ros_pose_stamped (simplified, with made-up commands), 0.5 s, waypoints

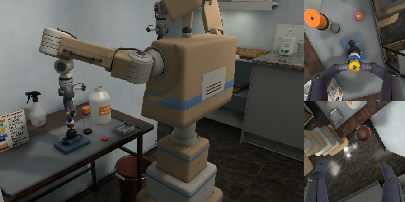R 355 -255 401, 0 0 -100, 79 -61 0, 126, tips 0 -74 146, 0 74 147. L 434 309 165, 0 0 -100, -96 29 0, 20, tips 0 19 129, 0 -18 130. Base. Camera -536 884 645, 60 -72 -35, -76 -64 2
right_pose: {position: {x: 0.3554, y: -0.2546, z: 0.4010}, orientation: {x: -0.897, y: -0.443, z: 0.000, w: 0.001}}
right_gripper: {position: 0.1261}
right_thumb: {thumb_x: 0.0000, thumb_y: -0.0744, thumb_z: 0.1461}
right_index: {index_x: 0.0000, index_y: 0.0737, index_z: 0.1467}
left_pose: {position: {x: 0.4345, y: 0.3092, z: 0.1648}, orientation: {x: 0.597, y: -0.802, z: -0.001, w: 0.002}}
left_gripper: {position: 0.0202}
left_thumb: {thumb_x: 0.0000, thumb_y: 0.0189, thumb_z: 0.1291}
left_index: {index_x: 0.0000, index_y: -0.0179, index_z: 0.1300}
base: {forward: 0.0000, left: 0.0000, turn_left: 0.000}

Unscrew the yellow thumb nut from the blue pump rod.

right_pose: {position: {x: 0.3553, y: -0.2547, z: 0.4012}, orientation: {x: -0.897, y: -0.443, z: -0.001, w: 0.001}}
right_index: {index_x: 0.0000, index_y: 0.0736, index_z: 0.1468}
left_pose: {position: {x: 0.4345, y: 0.3095, z: 0.1654}, orientation: {x: 0.789, y: -0.615, z: -0.002, w: 0.002}}
left_gripper: {position: 0.0058}
left_thumb: {thumb_x: 0.0000, thumb_y: 0.0126, thumb_z: 0.1259}
left_index: {index_x: 0.0000, index_y: -0.0078, index_z: 0.1254}
base: {forward: 0.0001, left: 0.0000, turn_left: 0.000}
